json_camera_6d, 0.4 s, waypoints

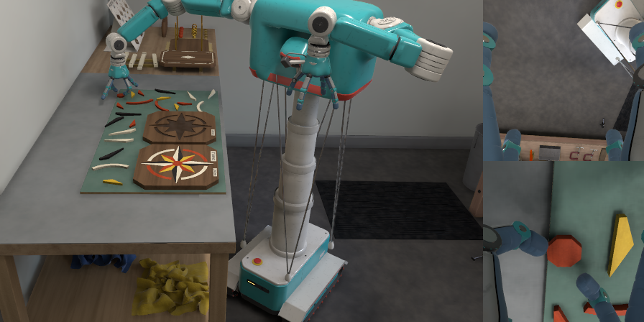R -508 -284 1980, -5 86 50, 82 32 -47, 38, tips 0 -26 112, 93 0 111, 0 25 111, -93 0 111. L 198 -176 1328, -5 86 50, -82 -32 47, 126, tips 0 73 123, 73 0 123, 0 -73 123, -73 0 123. Base. Camera 793, 5 -86 -50
{"right": {"position": [-0.508, -0.284, 1.980], "rotation": [0.564, -0.388, 0.729, 0.824, 0.318, -0.469], "gripper": 0.038, "thumb": [0.000, -0.026, 0.112], "index": [0.093, 0.000, 0.111], "middle": [0.000, 0.025, 0.111], "ring": [-0.093, 0.000, 0.111]}, "left": {"position": [0.198, -0.176, 1.328], "rotation": [-0.572, 0.385, -0.725, -0.819, -0.324, 0.474], "gripper": 0.126, "thumb": [0.000, 0.073, 0.123], "index": [0.073, 0.000, 0.123], "middle": [0.000, -0.073, 0.123], "ring": [-0.073, 0.000, 0.123]}, "base": [0.000, 0.000, 0.000]}

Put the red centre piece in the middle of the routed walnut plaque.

{"right": {"position": [-0.508, -0.268, 1.991], "rotation": [0.566, -0.388, 0.728, 0.823, 0.319, -0.470], "gripper": 0.037, "thumb": [0.000, -0.026, 0.112], "index": [0.095, 0.000, 0.110], "middle": [0.000, 0.025, 0.111], "ring": [-0.096, 0.000, 0.108]}, "left": {"position": [0.198, -0.176, 1.328], "rotation": [-0.572, 0.384, -0.725, -0.819, -0.324, 0.474], "gripper": 0.126, "thumb": [0.000, 0.073, 0.123], "index": [0.073, 0.000, 0.123], "middle": [0.000, -0.073, 0.123], "ring": [-0.073, 0.000, 0.123]}, "base": [0.000, 0.000, 0.000]}
